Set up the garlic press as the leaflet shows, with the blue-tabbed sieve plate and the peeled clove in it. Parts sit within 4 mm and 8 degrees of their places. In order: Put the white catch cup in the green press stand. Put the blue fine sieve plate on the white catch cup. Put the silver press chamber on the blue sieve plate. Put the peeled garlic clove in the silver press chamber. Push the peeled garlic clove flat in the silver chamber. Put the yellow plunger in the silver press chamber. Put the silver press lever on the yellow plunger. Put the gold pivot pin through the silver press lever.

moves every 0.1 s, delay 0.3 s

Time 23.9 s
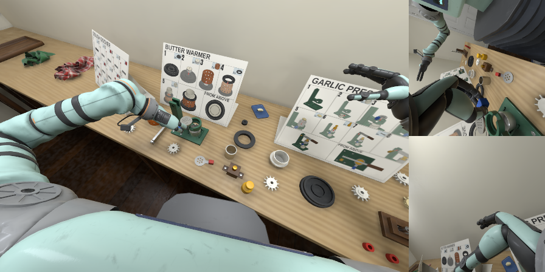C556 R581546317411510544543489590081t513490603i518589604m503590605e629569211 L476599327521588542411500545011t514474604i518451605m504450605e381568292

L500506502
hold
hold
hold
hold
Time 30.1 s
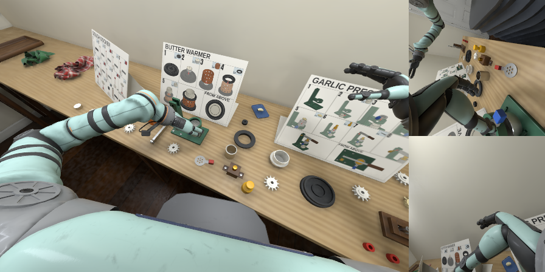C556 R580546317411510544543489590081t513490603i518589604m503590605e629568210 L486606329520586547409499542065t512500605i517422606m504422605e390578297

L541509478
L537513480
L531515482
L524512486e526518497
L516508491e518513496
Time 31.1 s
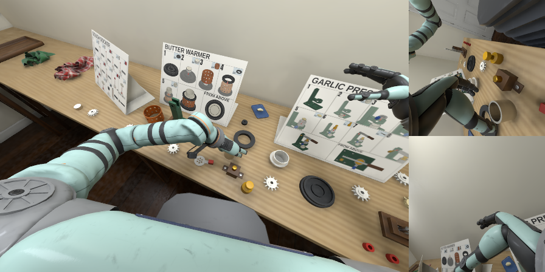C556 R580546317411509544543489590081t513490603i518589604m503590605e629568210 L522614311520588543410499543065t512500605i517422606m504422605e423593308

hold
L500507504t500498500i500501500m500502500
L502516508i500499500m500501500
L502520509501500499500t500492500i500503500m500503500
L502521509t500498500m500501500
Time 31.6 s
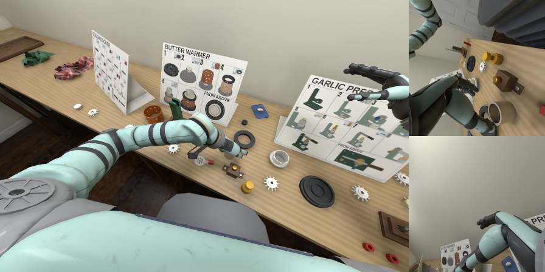C556 R580546317411509544543489590081t513490603i518589604m503590605e629569210 L522614311520589542410500543065t512500605i517422606m504422605e423593307

L502517508t500495500m500503500
L501513506t500502500m499500500
L501510504
L501507503m500499500
L500504501
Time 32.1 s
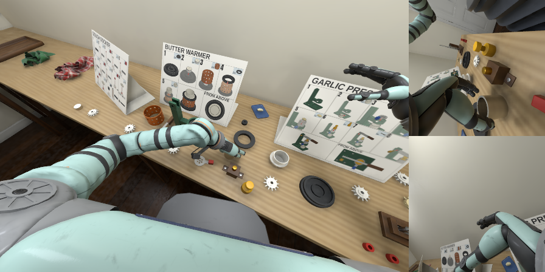C556 R580546317411509544543489590081t513490603i518589604m503590605e629569210 L524625316520588543410500543058t513495605i517425606m504424605e424597304

hold
hold
hold
hold
hold
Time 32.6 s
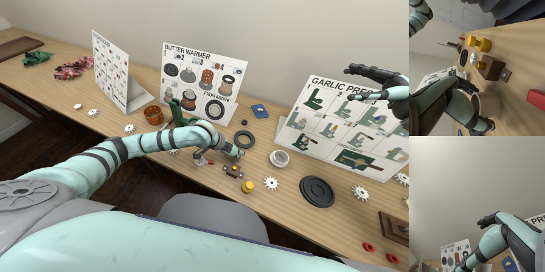C556 R580546317411509544543489590081t513490603i518589604m503590605e629569210 L524629318520588543410500543059t512497605i517425606m504424605e424599303

L499498500
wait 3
Lt500496500i500503500m500505500
hold
Lt500496500i500503500m500505500
Lt500496500i500503500m500505500
Lt500496500i500503500m500505500
Lt500496500i500503500m500505500
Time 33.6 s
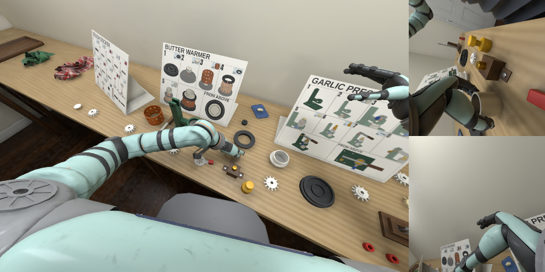C556 R580546317411509544543489590081t513490603i518589604m503590605e629569210 L524629318520588543410500543053t513494605i517427606m504428605e424599303

Lt500496500i500503500m500505500
Lt500496500i500504500m499500500
Lt500501500i500504500
Li500505500m500499500
Lt500496500i500502500m500502500
Lt501487498i500505499m501505499
Lt501480497i500509498m500507499
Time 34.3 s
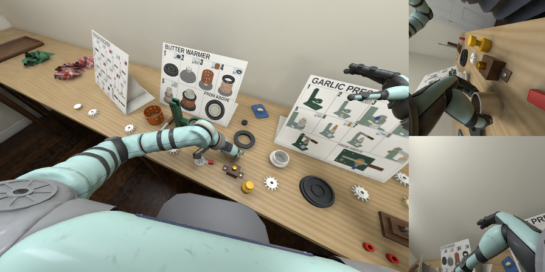C556 R580546317411509544543489590081t513490603i518589604m503590605e629569210 L524629318520588543410500543044t513490605i517433606m503433605e424599303

Li500510498
L498491500t501481497i500513498m500508499
L495479501
L489469506m501508498e492485511
L481461513e485478513
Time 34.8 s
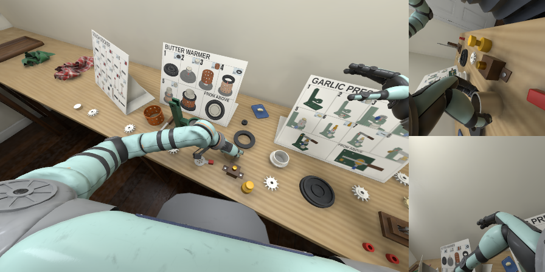C556 R580546317411509544543489590081t513490603i518589604m503590605e629569210 L524629318520588543410500543041t513488604i518434605m503435605e424599303

L474458517500498500500
L470458520500495500500
L468461522500493500500
L466465524500492500500
L462475526500491500500
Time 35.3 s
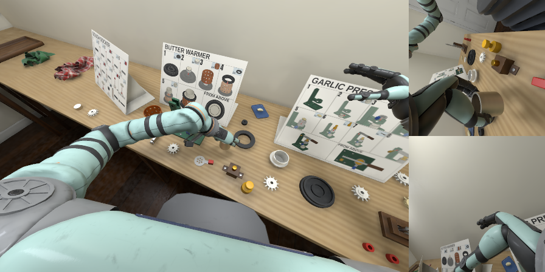C556 R580546317411509544543489590081t513490603i518589604m503590605e629569210 L517612323520588543409500542040t513488605i518434605m504435605e417588309

L458489529500490500500e470488488
L460501528500491500500
L466508524500492500500
L475510517500494501500
L485511509
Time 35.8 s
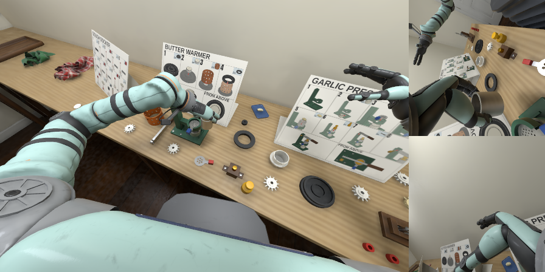C556 R580546317411509544543489590081t513490603i518589604m503590605e629569210 L497597338513588546404500527040t513488605i518434605m504436605e401575308

L493508504
L497503501501499500500
L499499499
L500498498500500500500
hold
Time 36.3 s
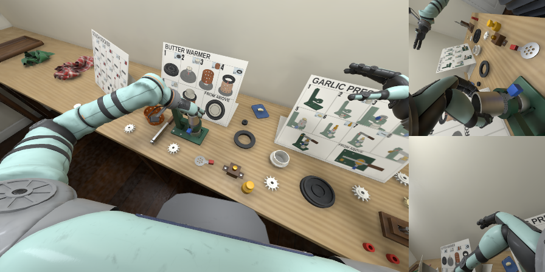C556 R580546317411510544543489590081t513490603i518589604m503590605e629568210 L486603346509588546402500519040t513488605i518434605m504436605e395576303

hold
L500500500497500502500
L501501500494500503500
L502500500494500503500
L502500499496500503500
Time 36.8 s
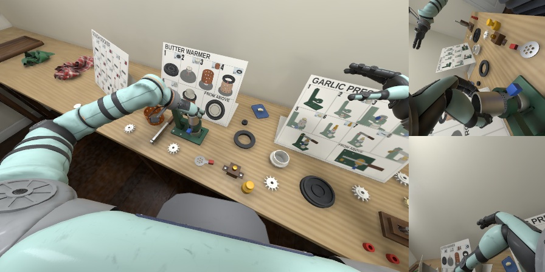C556 R580546317411510544543489590081t513490603i518589604m503590605e629568210 L486603346509588546402500518040t513488605i518434605m504436605e395576302

L500501499498500502500
L499502499
hold
L500500500501500499500
hold
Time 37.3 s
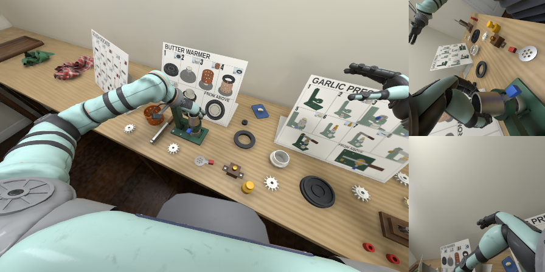C556 R580546317411509544543489590081t513490603i518589604m503590605e629568210 L486605346504592539402496518040t513488605i518434605m504436605e397574306

L500500500501500499500
L499500499503500499500
L498501497504500498500
L498501496504500497500
L498502497504500498500t502481496i499511498m500507498
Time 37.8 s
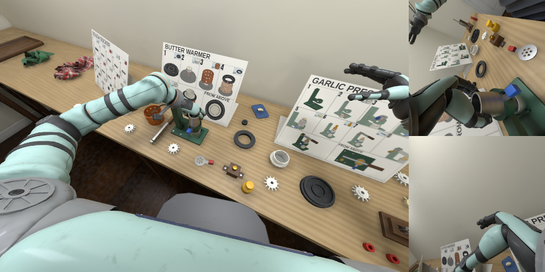C556 R580546317411510544543489590081t513490603i518589604m503590605e629568210 L487606347505592540402497519040t513488605i518434605m504436605e397575305

L498503497503500499500
L499504497502500499500
hold
hold
L499499499
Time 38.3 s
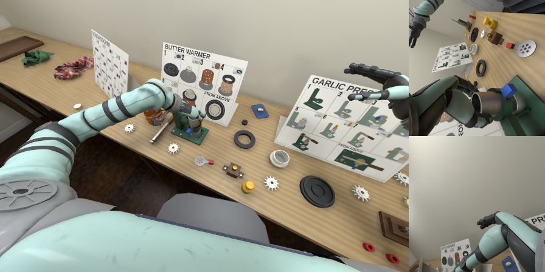C556 R580546317411509544543489590081t513490603i518589604m503590605e629569210 L486608346508589546402499518040t514488605i518434605m504436605e395578302

hold
hold
Lt500486498i500509499m500505499
Lt500495500i500503500m500502500
Lt500501500i500499500m500499500
Lt500501500i500499500m500499500
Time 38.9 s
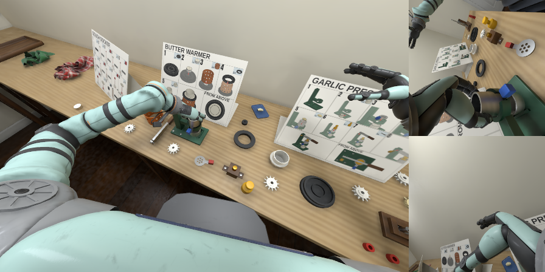C556 R580546317411509544543489590081t513490603i518589604m503590605e629568210 L486609346508588547402499518040t514488604i518434605m503435605e395579301

Lt500501500i500498500m500498500
Lt500502500i500498500m500498500
Lt500505500i500494500m500494500
Lt500507500i500492500m500491500
Lt499506500i500494500
Lt499503500
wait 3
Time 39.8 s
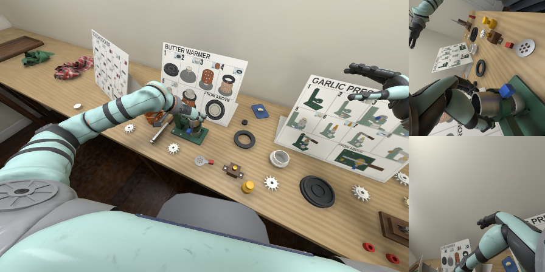C556 R580546317411509544543489590081t513490603i518589604m503590605e629568210 L486609346508588547402499518058t514496605i518425606m503426606e395579301

hold
L499497498
L498488495
L498478493500499499500
L498470493500497499500
L497464495499494498500e496482505
L495457500497489496500e496479506
L493453505495485495500e496473507
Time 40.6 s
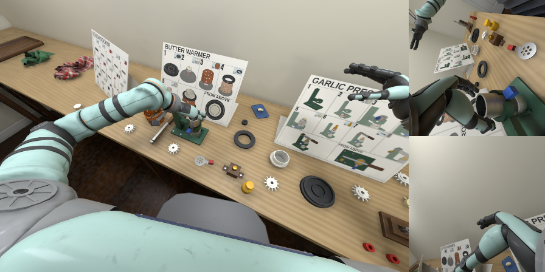C556 R580546317411509544543489590081t513490603i518589604m503590605e629569210 L486604344508588547402500518060t513497605i518424606m503424606e394576302

L487454511495484495500e494471505
L481458518496484495500e493473501
L474467524496484495500
L468476529496484495500
L468484528496485496500
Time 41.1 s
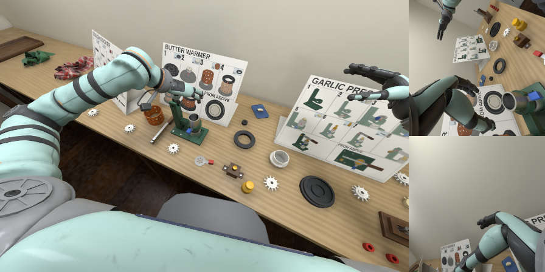C556 R580546317411509544543489590081t513490603i518589604m503590605e629569210 L482581346504590543400507495060t513497605i518424606m503424606e391563305

L472488525497487496500
L479492519499490497500
L486496512499494499500
L493498505500497500500
hold
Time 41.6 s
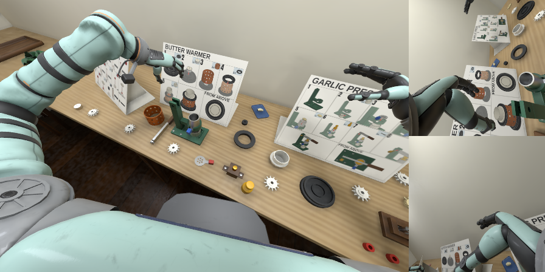C556 R580546317411510544543489590081t513490603i518589604m503590605e629569210 L467569361501593536407514466060t513497605i518424606m503424606e386554302

hold
L500498499500500500500
hold
B500499499
B501491491
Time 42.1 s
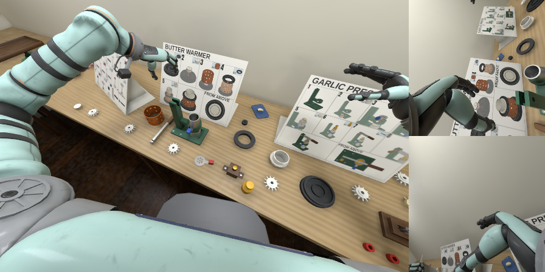C556 R580546317411510544543489590081t513490603i518589604m503590605e629569210 L463568364500593536409515461060t513497605i518424606m503424606e385554301

B502478477
B502464462
B502453451
B502447446
B502447447
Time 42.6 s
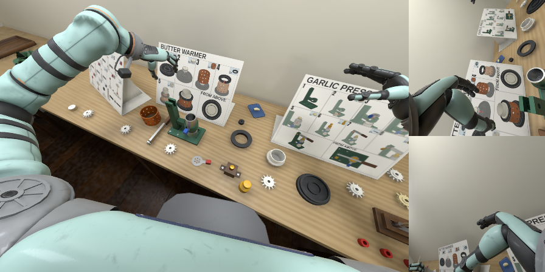C556 R581545317411511544543488590081t513490603i518589604m503590605e633569210 L464569364501594535409516461060t513497605i518424606m503424606e389554301

B502454453
B502466464
B501480479
hold
hold
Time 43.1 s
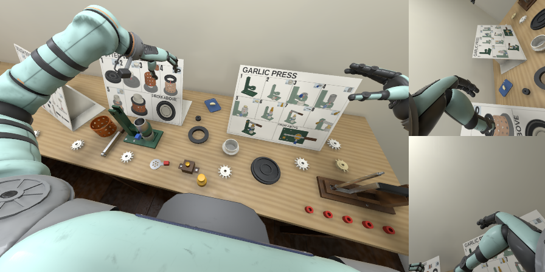C556 R580547317411509544543489590081t513490603i518589604m503590605e626568210 L462568364499594535409514461060t513497605i518424606m503424606e382553300

hold
hold
hold
hold
hold
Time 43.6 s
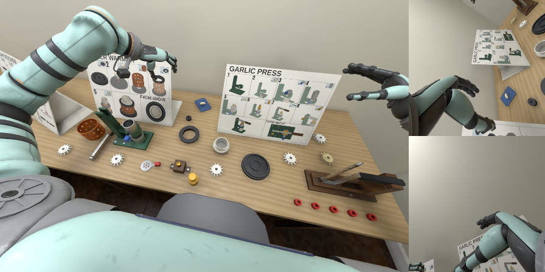C556 R580546317411510544543489590081t513490603i518589604m503590605e631568210 L463568365501594535409515461060t513497605i518424606m503424606e386554301

hold
hold
hold
L503503504498496499500t500496500i500504500m500505500
L509508508497492498500t500490500i500510500m500510500
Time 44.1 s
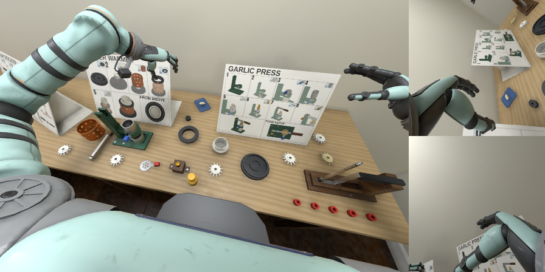C556 R580546317411509544543489590081t513490603i518589604m503590605e628569210 L463568364500594535409515461060t513497605i518424606m503424606e385554301

L512513513495489497500t500489500i500511500m500512500
L514517516494487496500t500499500i500500499m500501500
L515518517494485496500t500495499i500503499m500502499
L514518518494485496500t500499500i500503500m500503500
L514519518494485495500t500496500
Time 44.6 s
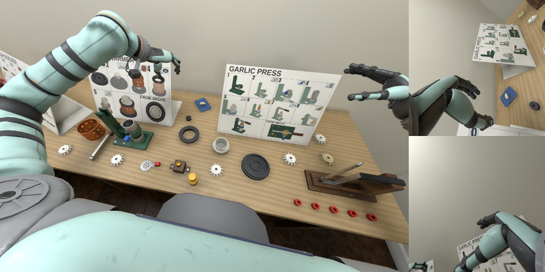C556 R580546317411510544543489590081t513490603i518589604m503590605e629568210 L466572368499595530415515450044t513490605i518433606m503433606e389556305

L515519518495484495500t500497500i500501500m500501500
L515519517495484495500t500489498i500506499m500503499
L514519517494485494500t500499500i500501500m500501500
L513519518495485494500t500494499i500505499m500503499
L513520517495484495500t500503501i500499501m500500501
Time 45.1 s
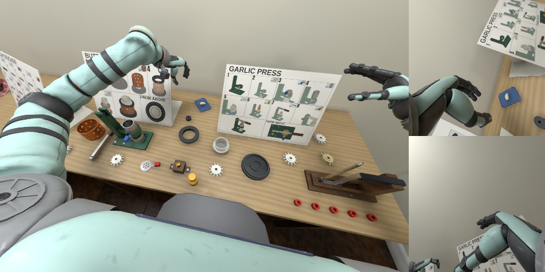C556 R580546317411510544543489590081t513490603i518589604m503590605e629568210 L475584378500598518434514426037t513486605i518436605m503437606e400561312

L512521516495484494500m500499500
L512522515495484494500
L511524514496484494500t500502500i500499500
L510525513496485494500
L508525512496485493500
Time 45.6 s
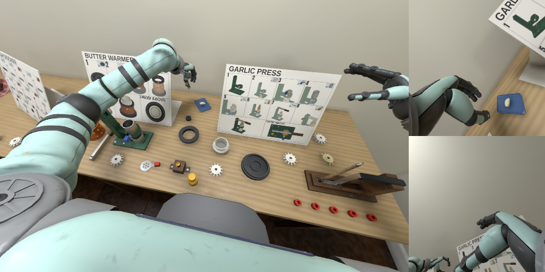C556 R580546317411510544543489590081t513490603i518589604m503590605e629568210 L483596388508599507460510409031t513482604i518438605m503438605e413567317

L507525511496484493500
L506523509497486494500
L506520507498488495500
L504514505498491496500
L502509503499494498500
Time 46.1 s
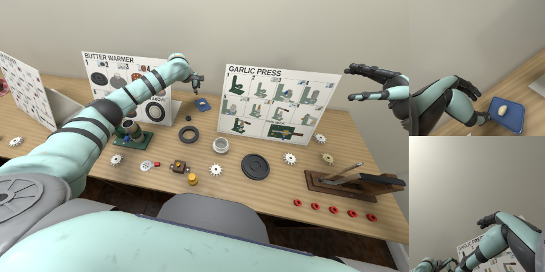C556 R580546317411510544543489590081t513490603i518589604m503590605e629568210 L489610395518598501489503401034t513484604i518437605m503437605e425574319

L500504501500497499500
hold
hold
L500508499t500497500i500503500m500502500
L501518499500501500500t500496500m500501500
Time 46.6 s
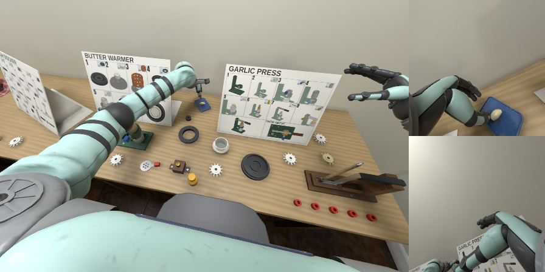C556 R580546317411509544543489590081t513490603i518589604m503590605e629569210 L491618398524597501504500400034t513484604i518437605m503437605e431577319

L502523499t501491499i500506499m500503500
L502524499t500499500i500502500m500501500
L502520498i500499500m500501500
L501515498
L501511499
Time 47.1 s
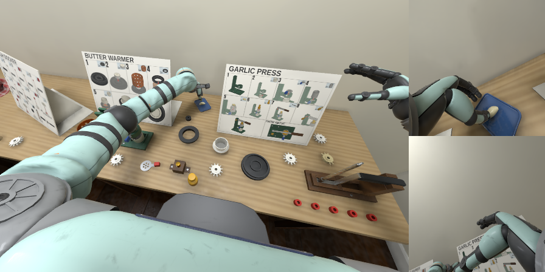C556 R580546317411509544543489590081t513490603i518589604m503590605e629569210 L492625398524597501503500400027t513480604i518441605m503439605e433579318

L501508499t500501500
L500504499500500500500
hold
Lm500500501
hold
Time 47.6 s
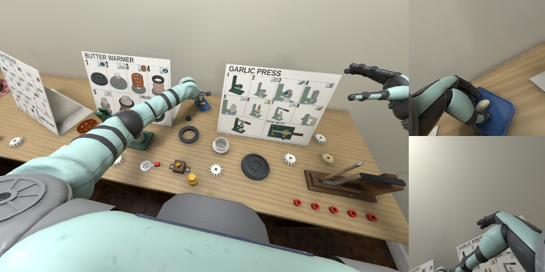C556 R580546317411509544543489590081t513490603i518589604m503590605e629569210 L494634398524597501503500400028t513481604i518440605m503440605e437582317

Lt500498500i500503500m500502501
Lt500495500i500505500m500504501
hold
Lt500496500i500505500m500505500
Lt500496500i500505500m500505500
Li500505500m500505500
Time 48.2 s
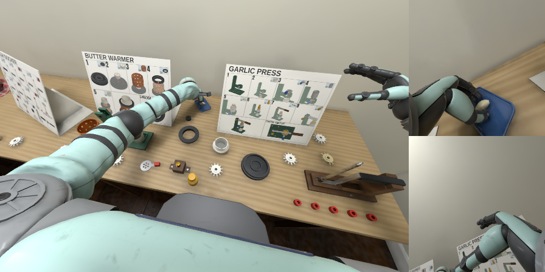C556 R580546317411509544543489590081t513490603i518589604m503590605e629569210 L494634399524597501503500400023t513478604i518443605m504441605e437582317

Lt500496500i500505500m500504500
Lt500501500i500501500m500504501
Lm500504501
Lm500504501
Lt500495499i500504499m500499500
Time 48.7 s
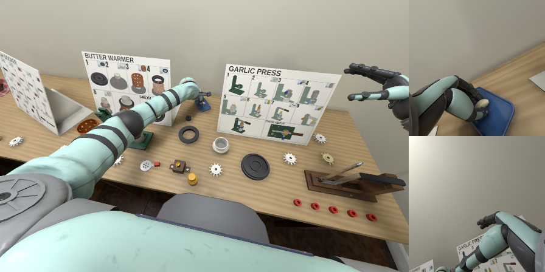C556 R580546317411509544543489590081t513490603i518589604m503590605e629569210 L494634399524597501503500400014t513475605i518448606m504448605e437582317

Lt500489497i500506498m500499499
Lt501486496i499508497m500500499
Lt501488497
L499498498m500502500
L498489497
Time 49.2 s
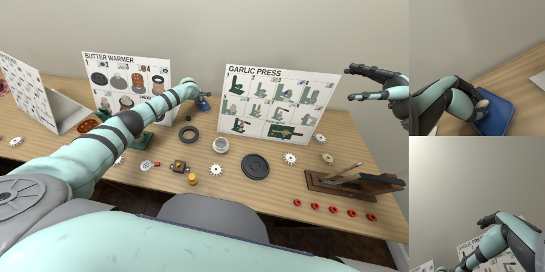C556 R580546317411509544543489590081t513490603i518589604m503590605e629569210 L494634398524597501503500400012t513474604i518450605m504449604e437582317

L496477495i500508498
L493466488
L490459481
L486456477e469489499
L483457475
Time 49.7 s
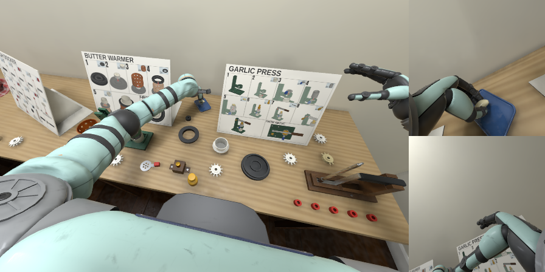C556 R580546317411509544543489590081t513490603i518589604m503590605e629568210 L493628396524597501503500400011t513473604i518450605m504449605e434582317

L480459474
L477461474
L473463474
L470466473
L468467473
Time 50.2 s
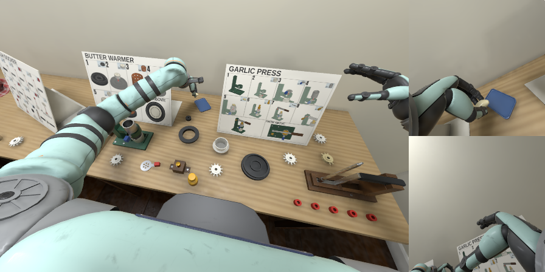C556 R580546317411509544543489590081t513490603i518589604m503590605e629569210 L484605384524597502503501400011t513473604i518450606m504449605e417577315

L468468474
L470471477
L475475480
L481481485
L487487490
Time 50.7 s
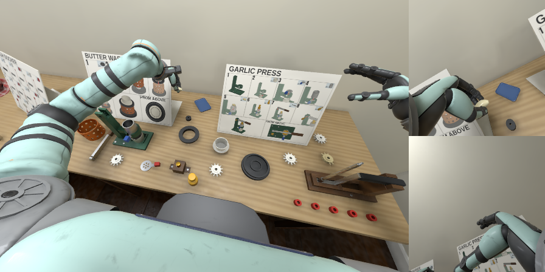C556 R580546317411509544543489590081t513490603i518589604m503590605e629569210 L468587370524597502503501400011t513473604i518450606m504449605e398568309

L493493495t502490497m500503498
L498497498
hold
hold
hold
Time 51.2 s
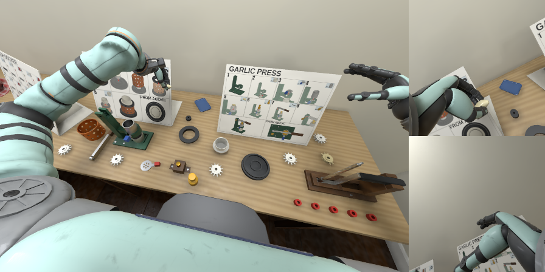C556 R580546317411509544543489590081t513490603i518589604m503590605e629569210 L461580364524597501503500400011t513473604i518450606m504449605e390561304

B494504500
B484511499
B474519499
B466526499
B458531499
B453535499
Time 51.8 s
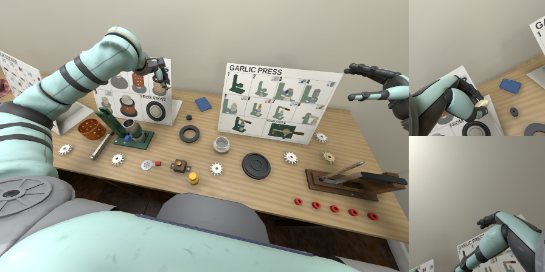C556 R580547317411509544543489590081t513490603i518589604m503590605e627568208 L460581363524597500503499400011t513473604i518450606m504449604e387560302

B452536499
B453536498
B456533498
B461528499
B469523500
